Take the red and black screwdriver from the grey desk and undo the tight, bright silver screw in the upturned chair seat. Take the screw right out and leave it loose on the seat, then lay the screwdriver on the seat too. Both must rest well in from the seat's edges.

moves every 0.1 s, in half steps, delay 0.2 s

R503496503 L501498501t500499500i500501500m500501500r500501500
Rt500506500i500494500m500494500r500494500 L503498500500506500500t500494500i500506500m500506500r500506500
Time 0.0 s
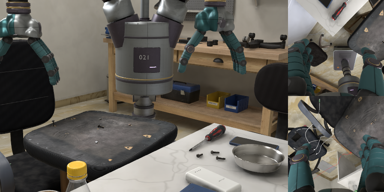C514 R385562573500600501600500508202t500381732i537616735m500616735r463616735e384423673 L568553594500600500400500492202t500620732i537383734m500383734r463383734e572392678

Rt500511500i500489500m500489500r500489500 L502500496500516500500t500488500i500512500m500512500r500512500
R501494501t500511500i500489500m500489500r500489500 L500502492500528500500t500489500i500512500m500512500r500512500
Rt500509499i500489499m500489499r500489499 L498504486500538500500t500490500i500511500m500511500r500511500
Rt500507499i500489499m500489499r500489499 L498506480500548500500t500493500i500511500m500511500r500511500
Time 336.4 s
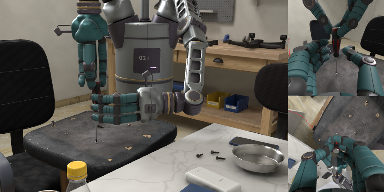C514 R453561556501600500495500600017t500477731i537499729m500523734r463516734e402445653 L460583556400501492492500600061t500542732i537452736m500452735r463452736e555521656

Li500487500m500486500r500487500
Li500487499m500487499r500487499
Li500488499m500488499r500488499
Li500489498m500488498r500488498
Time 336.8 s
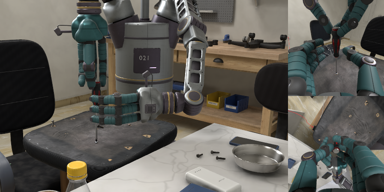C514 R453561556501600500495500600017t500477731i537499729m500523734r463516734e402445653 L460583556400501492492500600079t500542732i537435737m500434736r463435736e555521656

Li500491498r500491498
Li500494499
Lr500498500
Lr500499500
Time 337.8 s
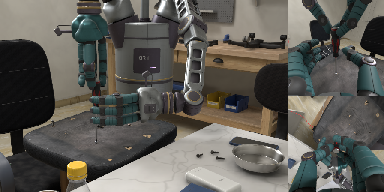C514 R453561556501600500495500600017t500477731i537499729m500523734r463516734e402445653 L459583558400500492492500600091t500541731i537422735m500422734r463422734e558517655

L492496536
L491494535
L493496528
L496496520
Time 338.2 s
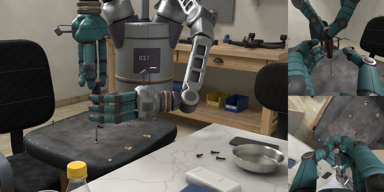C514 R453561556501600500495500600017t500477731i537499729m500523734r463516734e402445653 L457583564400500491491500600091t500541731i537422735m500422734r463422734e566508652

L501496513
hold
hold
hold
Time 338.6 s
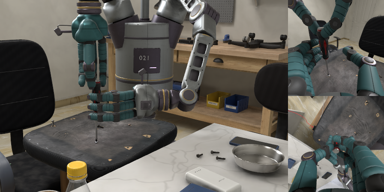C514 R453561556501600500495500600017t500477731i537499729m500523734r463516734e402445653 L456583567400501491491500600091t500541731i537422735m500422734r463422734e568506652

hold
L500496503
Rt500521492m500481493r500483493 L501496504
L501494504
hold
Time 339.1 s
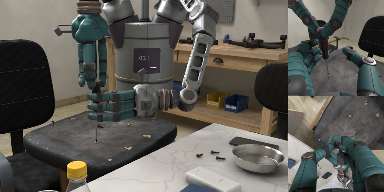C514 R453561556501600500495500600017t500477731i537499729m500523734r463516734e402445653 L456583567400501492492500600091t500541731i537422735m500422734r463422734e567506652

L503494503
hold
hold
Lt500490503
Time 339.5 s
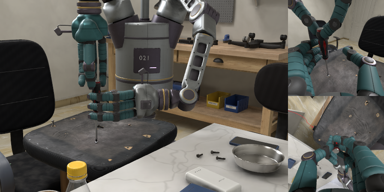C514 R453561556501600500495500600017t500477731i537499729m500523734r463516734e402445653 L456583567400501492492500600091t500541731i537422735m500422734r463422734e568505652

Lt500480497
Lt500478495
Lt500476493
Lt500479494
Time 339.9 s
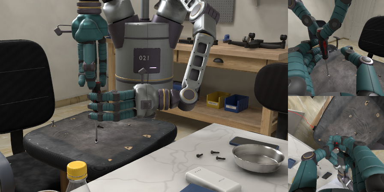C514 R453561556501600500495500600017t500477731i537499729m500523734r463516734e402445653 L456583567400501492492500600075t500526730i537422735m500422734r463422734e568505652

Lt500482495
Lt500483494
Lt500488496
hold
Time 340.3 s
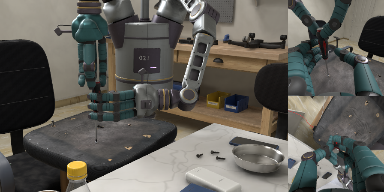C514 R453561556501600500495500600017t500477731i537499729m500523734r463516734e402445653 L456583567400501492492500600053t500504724i537422735m500422734r463422734e568505652

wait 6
L503496503
hold
hold
hold
Li500488500
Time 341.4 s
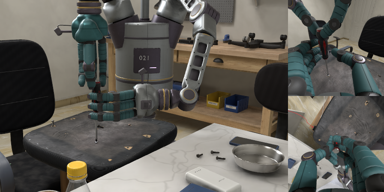C514 R453561556501600500495500600017t500477731i537499729m500523734r463516734e402445653 L456583567400501492492500600046t500496721i537422735m500422734r463422734e568505652

Li500493501
Li500494501
Li500496501
Li500495501
Li500495501
Li500495500
Li500494500
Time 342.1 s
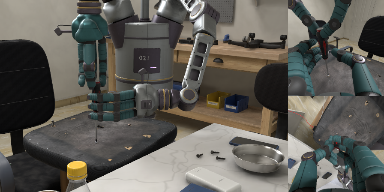C514 R453561556501600500495500600017t500477731i537499729m500523734r463516734e402445653 L456583567400501492492500600046t500496721i537409736m500422734r463422734e568505652

Li500494500
Li500495500
Li500495500
Li500495500
Li500495500
L503492503i500495500
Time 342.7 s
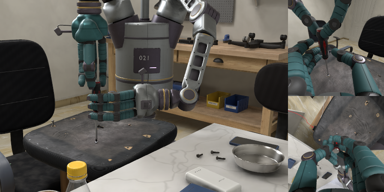C514 R453561556501600500495500600017t500477731i537499729m500523734r463516734e402445653 L456583567400501492492500600046t500496721i537399736m500422734r463422734e568505652

L504490502i500495500
L506488500i500495500
L505486503i500494499
L504486502i500494499
Rm500481492 L504490502i500494499
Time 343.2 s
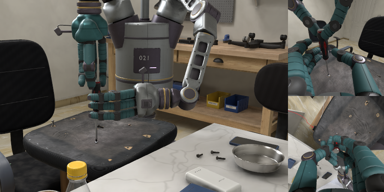C514 R453561556501600500495500600017t500477731i537499729m500523734r463516734e402445653 L457581567400501492492500600046t500496721i537392736m500422734r463422734e569503651

L503492503i500494499
hold
L501496501
hold
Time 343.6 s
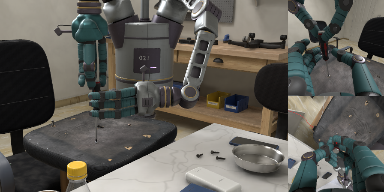C514 R453561556501600500495500600017t500477731i537499729m500523734r463516734e402445653 L457580567400501492492500600046t500496721i537384735m500422734r463422734e570502651

Lt500487490m500515500
Lt500483487
Lm500508503
Lt500492493m500506503
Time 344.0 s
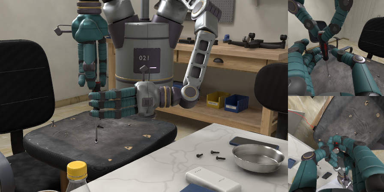C514 R453561556501600500495500600017t500477731i537499729m500523734r463516734e402445653 L457580567400501492492500600033t500491717i537383735m500429734r463422734e570503651

Lm500506503
Lm500508502
Lm500508502
Lm500509502
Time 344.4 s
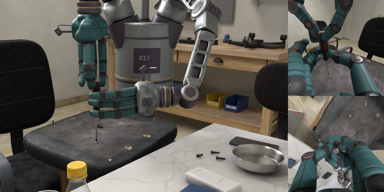C514 R453561556501600500495500600017t500477731i537499729m500523734r463516734e402445653 L457580567400501492492500600016t500480708i537383735m500436738r463422734e570503651

Lt500501502m500509501
Lt500502505
Lt500503505
Lt500503506
Lt500504505
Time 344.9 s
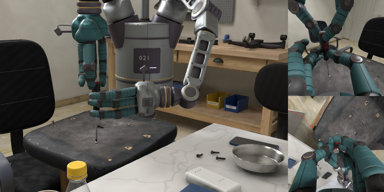C514 R452561556501600500495500600017t500477731i537499729m500523734r463516734e402445653 L457580567400501492492500600014t500481711i537383735m500438740r463422734e570503651

Lt500504504
Lt500502501
hold
Lt500494492
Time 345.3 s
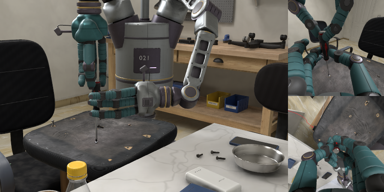C514 R452561556501600500495500600017t500477731i537499729m500523734r463516734e402445653 L457580567400501492492500600018t500485715i537383735m500438740r463422734e570503651

Lt500492488
Lt500491488m500502498
Lt500483479m500517498
Lt500481477
hold
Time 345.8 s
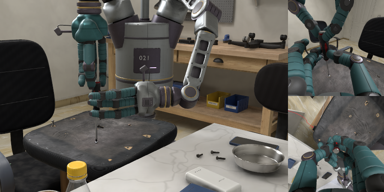C514 R453561556501600500495500600017t500477731i537499729m500523734r463516734e402445653 L457580567400501492492500600012t500478705i537383735m500438739r463422734e569503651

Lt500485483m500519499
Lt500487485
hold
Lt500488486
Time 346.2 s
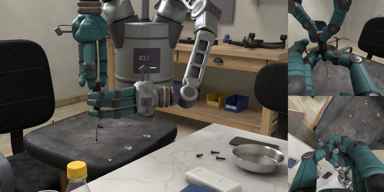C514 R453561556501600499496501600017t500477731i537499729m500522734r463516733e402445653 L456580567400501492492500600008t500473700i537383735m500436739r463422734e569502651

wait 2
L506496500500496500500
R497506505501496501500 L503496500500494500500
L503496500500494500500
R497506505500496503500 L501494501501494501500
R497506505500496503500 L501494501501494501500
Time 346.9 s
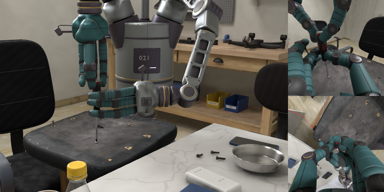C514 R453561556501600499495501600017t500477731i537499729m500522734r463516733e402445653 L456580568401501490490501599008t500473699i537383735m500436739r463422734e572500651

R497506505501496501500 L501496501500494500500
hold
hold
hold
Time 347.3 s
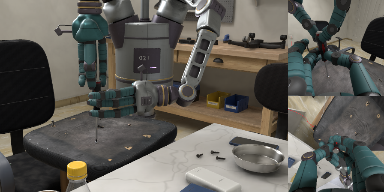C514 R453561556501600499493501600017t500477731i537499729m500522734r463516733e402445653 L455580568401501485485501599008t500472699i537383735m500436739r463422734e575499651

L503496500500496500500
R498506504501496501500 L499496501501490501500
L499498501501488501500
R500506506500496503500 L499498501500488500500
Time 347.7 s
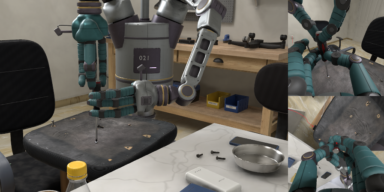C514 R453561555501600499492501600017t500477731i537499729m500522734r463516733e402445653 L455580568402501482482500598008t500472698i537383735m500436740r463422734e577498652

R500506506500496503500 L500498500500488500500
R498506504501496501500 L500498500501490501500
R497506505501496501500 L500500500501490501500
R497506505 L500500500500490500500
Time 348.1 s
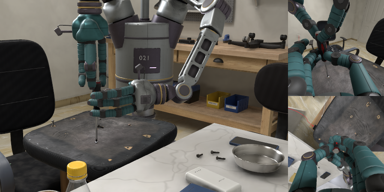C514 R453561555501600499491501600017t500477731i537499729m500522734r463516733e402445653 L454580568404501473474501596007t500471697i537383735m500435740r463422734e582498653

R497506505501496501500 L501500501
L504500502503498500500
hold
hold
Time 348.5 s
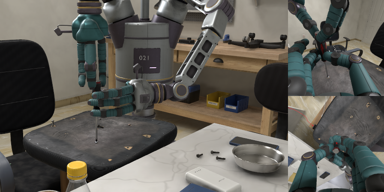C514 R453561556501600500490501599017t500477731i537499729m500522734r463516733e402446653 L453580568405501468468501595007t500470696i537383735m500435740r463422734e584498654

L503500500501496501500
L500500500501490501500
Rt500521492m500481492r500485494 L500500500501488501500
L500502500501488501500
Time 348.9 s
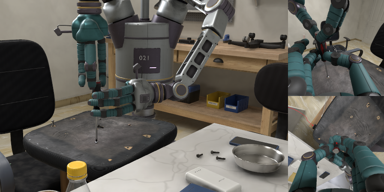C514 R453561555501600499490501599017t500477731i537499729m500522734r463515733e402445653 L452580567406501466466501594007t500470696i537383735m500435740r463422734e586498654

R498506504 L499502499501488501500e505514506
L499502499503488500500
L499502499503488500500
L500502500501490501500
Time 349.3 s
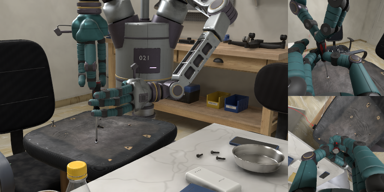C514 R453561555501600499490501599017t500477731i537499729m500522734r463516733e402446653 L451580567409501458458502591006t500469694i537383735m500435740r463422734e589501656

L503502500501494501500
hold
Lt500493493
hold
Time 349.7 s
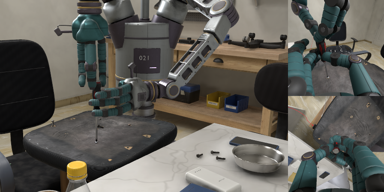C514 R453561555501600499489501599017t500477731i537499729m500522734r463516733e402446653 L450580567412501452452502588005t500468693i537383735m500435740r463422734e591503657

hold
L503502500503494503500
R497506505500496503500 L500502500503488503500
L499502499503486500500
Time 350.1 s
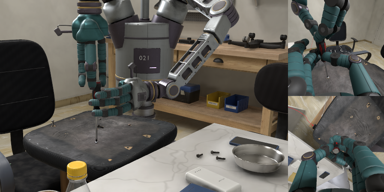C514 R453561555501600499489501599017t500477731i537499729m500522734r463516733e402446653 L450580567412501452452502588005t500468693i537383735m500435740r463422734e591504657

R497506505501496501500 L500502500503488500500
L500502500501488501500
R497506503501496501500 L500504500503488503500
L500502500503488503500
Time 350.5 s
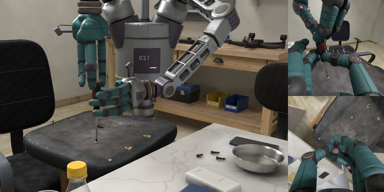C514 R453561555501600499488501599017t500477731i537499729m500522734r463516733e402445653 L449580566417501445445502583005t500467692i537383735m500434740r463422734e594508660

R498506504501496501500 L500504500501488501500
Le499530511
L504502502503496503500
hold
